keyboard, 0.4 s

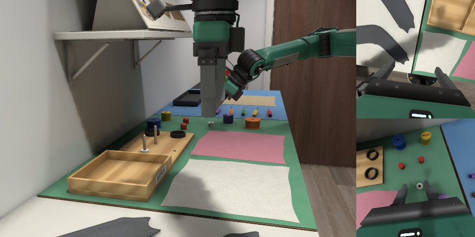R 120 248 1109, -59 79 15, 26 1 97, 45. L 57 99 508, 0 100 0, 24 0 97, 110. Base. Camera 313, 0 24 97, 100 2 0

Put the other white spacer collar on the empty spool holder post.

R> d4 f1 w6
